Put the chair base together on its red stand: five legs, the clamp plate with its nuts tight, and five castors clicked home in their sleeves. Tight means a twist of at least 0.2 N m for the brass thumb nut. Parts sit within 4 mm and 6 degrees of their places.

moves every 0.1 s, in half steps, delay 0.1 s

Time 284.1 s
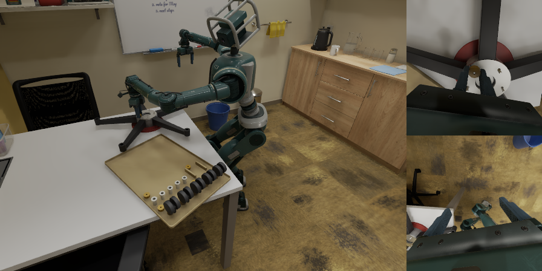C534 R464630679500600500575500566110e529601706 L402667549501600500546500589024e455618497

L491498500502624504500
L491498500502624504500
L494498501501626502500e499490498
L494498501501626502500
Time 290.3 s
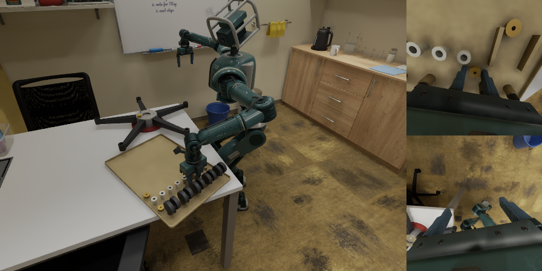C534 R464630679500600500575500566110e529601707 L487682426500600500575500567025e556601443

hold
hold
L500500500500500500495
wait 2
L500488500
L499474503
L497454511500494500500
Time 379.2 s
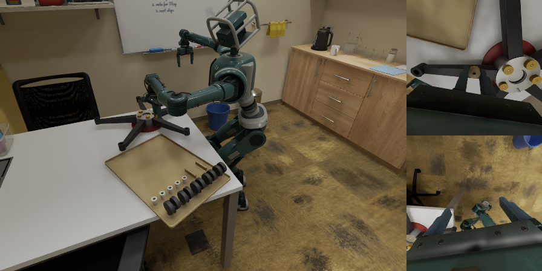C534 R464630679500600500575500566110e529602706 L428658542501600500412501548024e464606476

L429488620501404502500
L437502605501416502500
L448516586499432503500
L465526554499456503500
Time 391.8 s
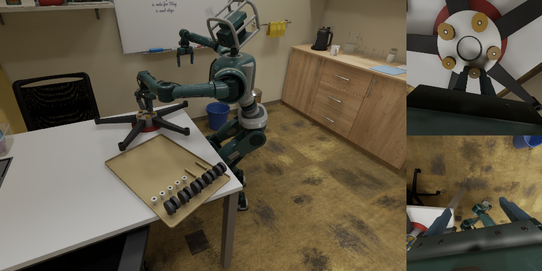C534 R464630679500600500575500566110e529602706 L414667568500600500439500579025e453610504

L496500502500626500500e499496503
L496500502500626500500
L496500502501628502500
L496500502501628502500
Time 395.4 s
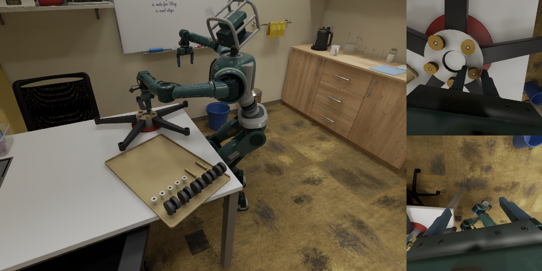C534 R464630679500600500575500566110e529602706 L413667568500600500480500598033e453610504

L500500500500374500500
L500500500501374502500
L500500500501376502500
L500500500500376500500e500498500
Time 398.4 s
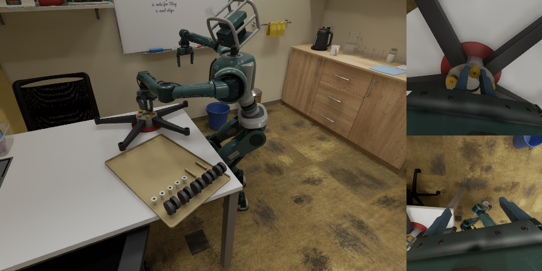C534 R464630679500600500575500566110e529602706 L413668568500600500589500455024e453609504

L500500504500626500500
L500500504500626500500
L500500504500626500500e499498503
L502500504500626500500
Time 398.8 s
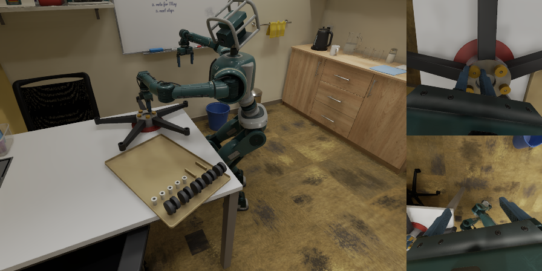C534 R464630679500600500575500566110e529602706 L413668568500600500521500402024e453610504

L501500502500618500500
L501500502500576500500
L500498500500532500500
hold
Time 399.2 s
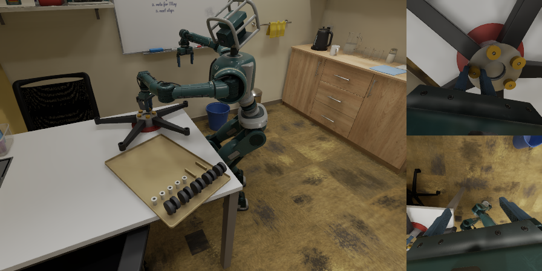C534 R464630679500600500575500566110e529602706 L413668568500600500457500410025e453610504

hold
hold
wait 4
L500498500500530500500
L500498500500554500500e498492501
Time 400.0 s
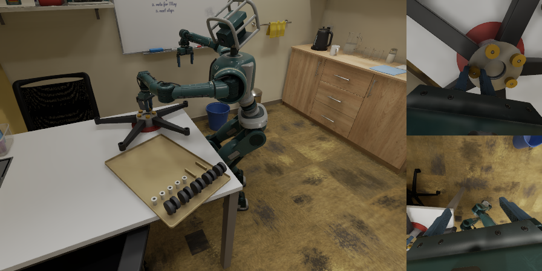C534 R464630679500600500575500566110e529602706 L413668568500600500449500414025e453610504

L500498500500544500500
hold
L500498500
hold
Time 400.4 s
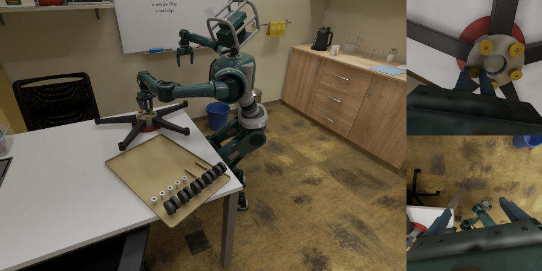C534 R464630679500600500575500566110e529602706 L413668568500600500434500424024e453609504

L500498500500502500512
hold
hold
hold
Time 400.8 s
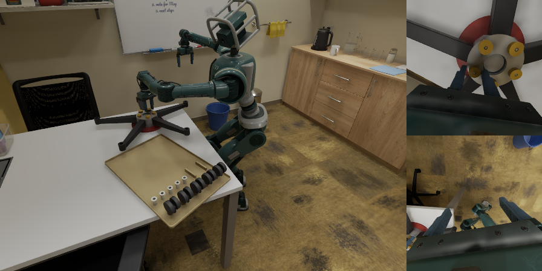C534 R464630679500600500575500566110e529602706 L413667568500600500434500425036e453609504

L500500500
L500492500
L500482500500498500500
L498468496500484500500
L495464491500466500500
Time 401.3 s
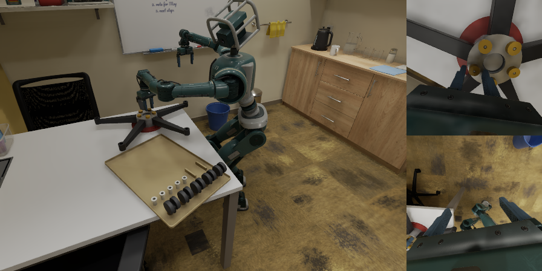C534 R464630679500600500575500566110e529602706 L413664568500600500437500422036e453607504

L489470483500438500500
L485482476500414500500
L483492471502398499500e501492488
L483498471502392499500e503490485
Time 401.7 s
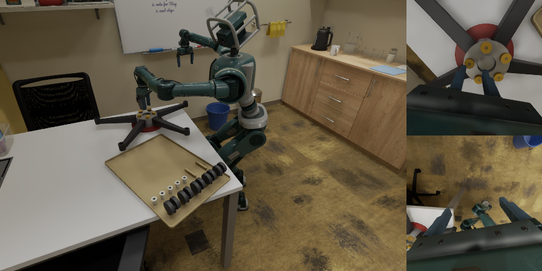C534 R464630679500600500575500566110e529602706 L410659564500600500488500401036e454605501

L482500469500390500500
L483500471500390500500
L483500471500390500500
L482500469500388500500
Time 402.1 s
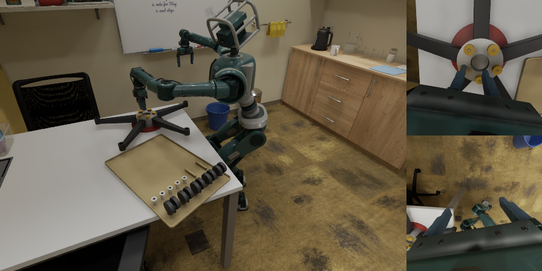C534 R464630679500600500575500566110e529602706 L407659557500600500563500422036e454605498

L483500471500390500500e502498490
L483502471500392500500e503492489
L486506473500402500500
L486510478502416499500
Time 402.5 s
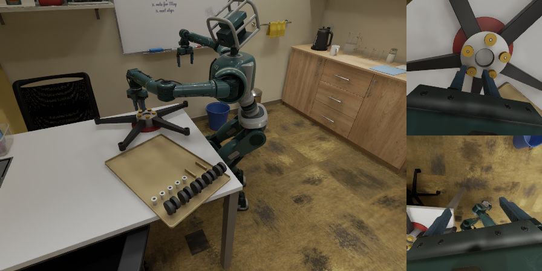C534 R464630679500600500575500566110e529602706 L403660551500600500599500487036e455605496

L490514485502444499500
L495514491500472500500
L499510498500490500500
hold
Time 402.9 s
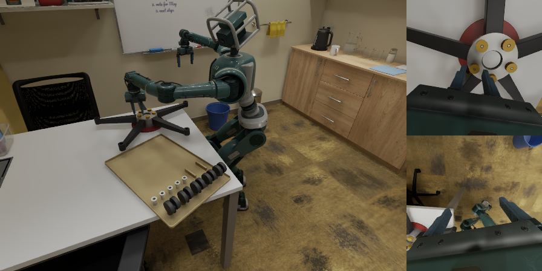C534 R464630679500600500575500566110e529602706 L402662549500600500599500515036e455606495

hold
hold
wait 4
L502520499
L501536497500500500470
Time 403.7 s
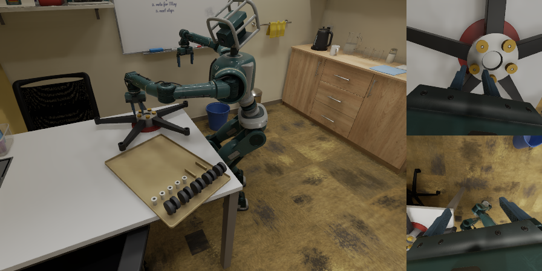C534 R464630679500600500575500566110e529602706 L402664549500600501599500514036e455607495

L501532497
hold
hold
L500500500498506501500
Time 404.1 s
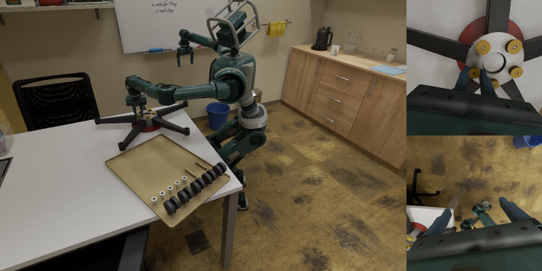C534 R464630679500600500575500566110e529602706 L402668549500600501599500515025e455609495

L500500500498544501500
L500500500500586500500e499496498
L500500500500608500500
L500500500500612500500
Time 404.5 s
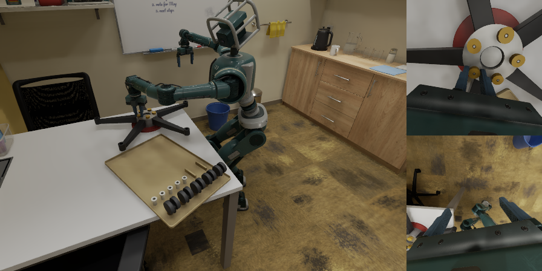C534 R464630679500600500575500566110e529602706 L402668549500600500590500457025e455609495

L500500500500614500500
L500500500500614500500e499496498
L500500500501614502500
L500500500499606503500
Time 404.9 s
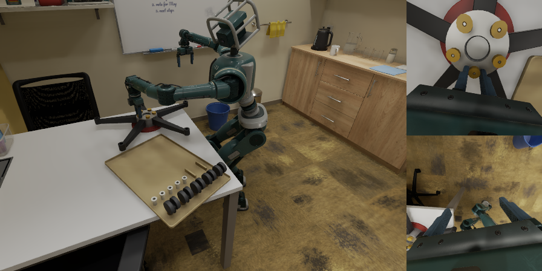C534 R464630679500600500575500566110e529602706 L402668549500600500541500409025e455609495

L500500500500568500500
L500500500500530500500
hold
hold
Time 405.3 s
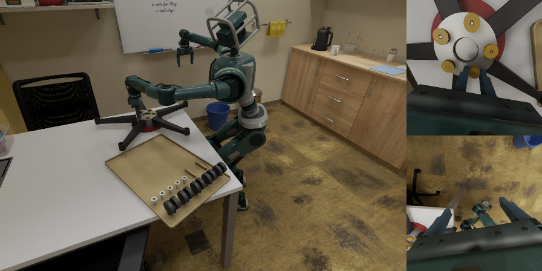C534 R464630679500600500575500566110e529602706 L402668549500600500512500401025e455609495

L500500500500502500511
hold
hold
L500500500500500500500
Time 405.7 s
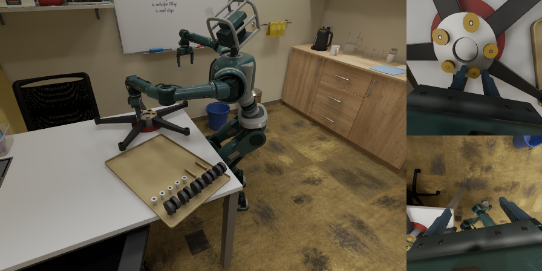C534 R464630679500600500575500566110e529602706 L402668549500600500511500401036e455609495

hold
L500490500
L503480501500496500500
L512468505500480500500
L523466510500458500500e503476492
L540472516500430500500
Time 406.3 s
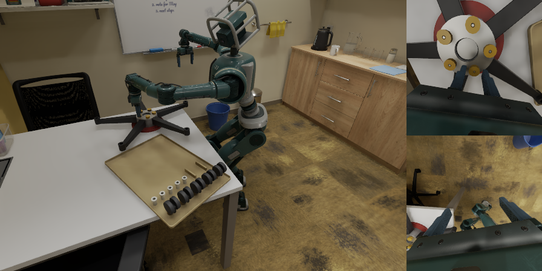C534 R464630679500600500575500566110e529602706 L404662550500600500526500403036e456606494

L552484522500406500500
L560494525501392497500
L560500525501390497500e504498487
L555506523499400498500e505496488
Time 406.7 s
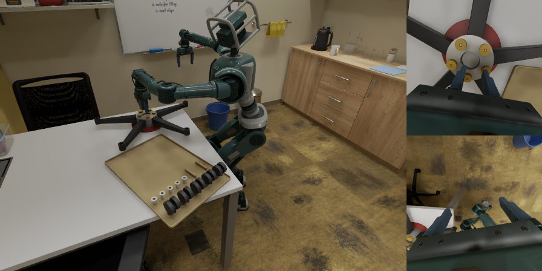C534 R464630679500600500575500566110e529602706 L414660554500600500577500436036e457605490

L544512520500418500500e502500495
L526516511500448500500e501504497
L513514504500474500500
L505510502
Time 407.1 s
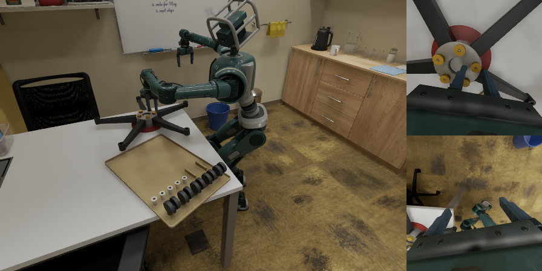C534 R464630679500600500575500566110e529602706 L422662557499600500598501481036e457605490

hold
hold
hold
L500520500
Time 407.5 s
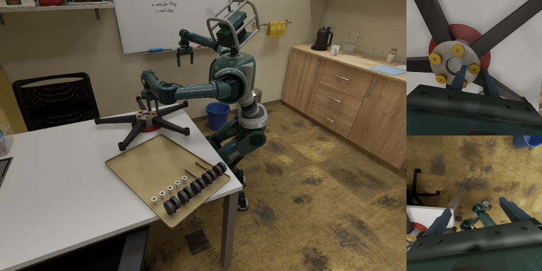C534 R464630679500600500575500566110e529602706 L423663558500600500599500483036e457605490

L500534500500500500471
L500528500
L500510500
L500502500
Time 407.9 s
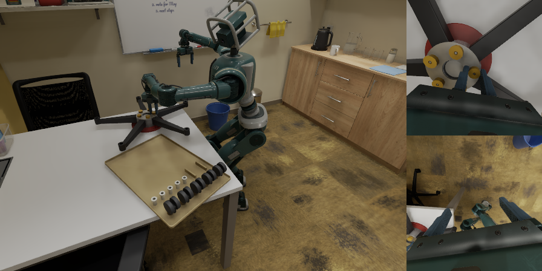C534 R464630679500600500575500566110e529602706 L423667558500600500599500483025e457608490

L500502500499506498500
L500502500499544498500
L500502500500586500500
L500502500500608500500e501500497
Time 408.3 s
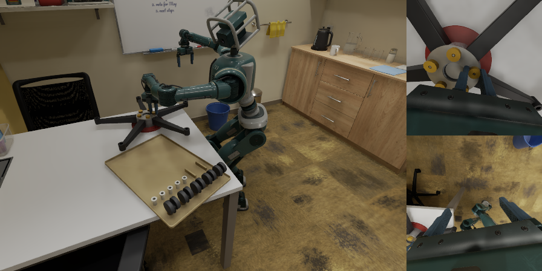C534 R464630679500600500575500566110e529602706 L423668558500600500589500455025e457608490

L500502500500612500500
L500502500500616500500
L500500500500614500500e499498498
L500500500500612500500
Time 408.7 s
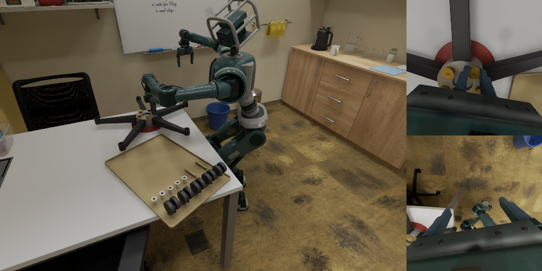C534 R464630679500600500575500566110e529601707 L423668558500600500531500405025e457608490

L500500500500608500500
L500500500500570500500
L500500500500528500500
hold
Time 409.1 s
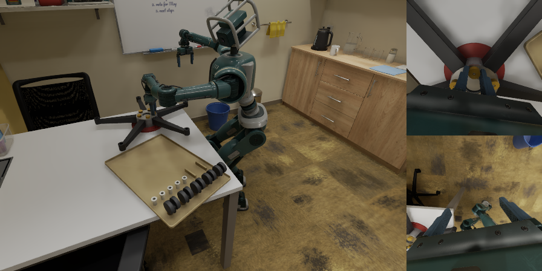C534 R464630679500600500575500566110e529601707 L423668558500600500481500402025e457609490

L500500500
L500500500500502500511
hold
hold
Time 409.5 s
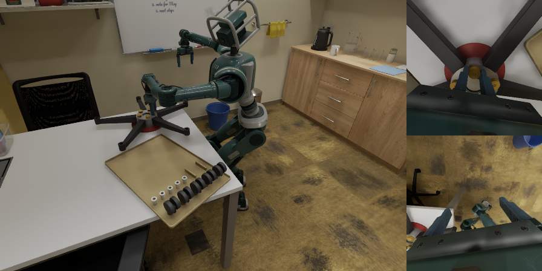C534 R464630679500600500575500566110e529601707 L423668558500600500481500402033e457609490

hold
L500498500
L500492500
L498482501500498500500
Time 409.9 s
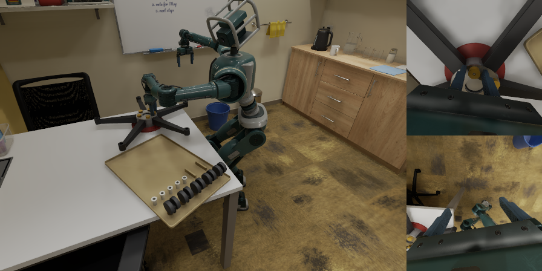C534 R464630679500600500575500566110e529601707 L423667558500600500480500402036e457608490

L494470501500486500500
L488464504500470500500e497476511
L479470507500444500500e498478513
L468482508500418500500e495486521
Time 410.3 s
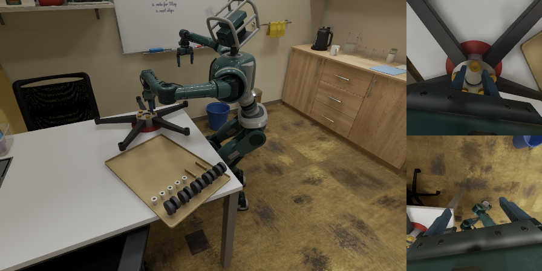C534 R464630679500600500575500566110e529602706 L420661558500600500502500400036e456604492

L461492507500402500500
L457496509500396500500
L458500510500394500500
L458500510500394500500e492500533
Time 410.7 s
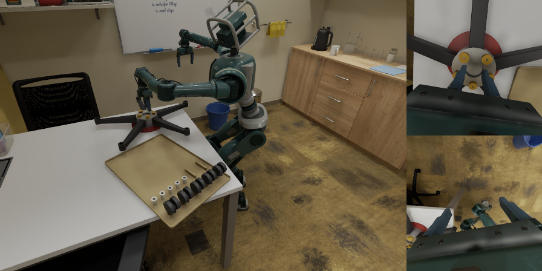C534 R464630679500600500575500566110e529602706 L412660560500600500568500427036e455604498

L457500509501394502500e492498533
L457500509501396502500e496496531
L463508508500410500500e495500534
L471510506500428500500
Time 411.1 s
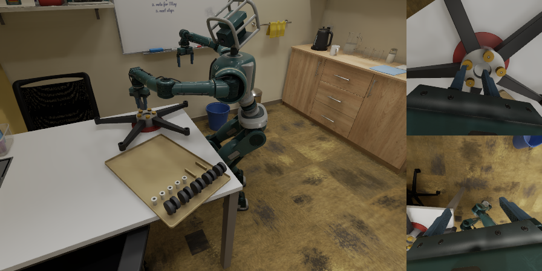C534 R464630679500600500575500566110e529602706 L403660562501600500600499491036e453604505

L482514505501454502500
L491514500501478502500
hold
L500502500
